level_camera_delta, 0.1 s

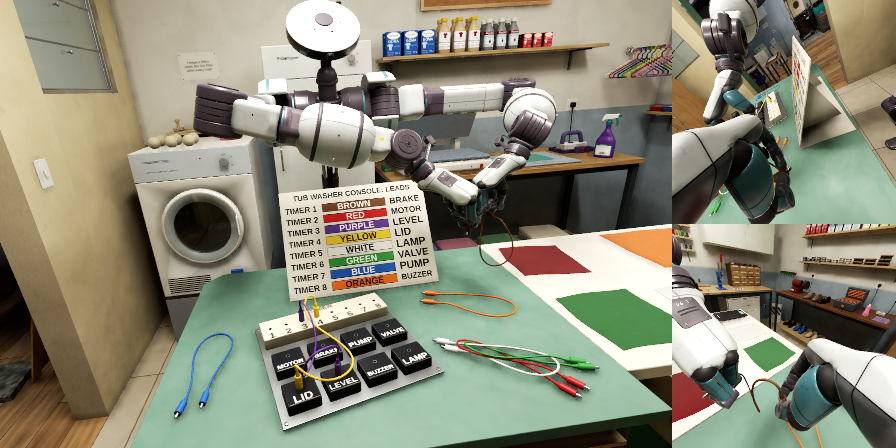R 313 345 874, 34 91 25, 62 -1 -78, 0, tips 21 45 153, 24 71 155, 9 55 79. L 399 361 964, 2 100 -3, 90 0 43, 0, tips 25 -43 133, 28 -69 135, 9 -56 79. Base. Camera 536, -2 35 94, 100 7 0

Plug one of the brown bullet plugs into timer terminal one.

R489450500496517509501t503519494i503480493m500500500 L490555484501504500501t501494498i501508495m500500500 B500500500
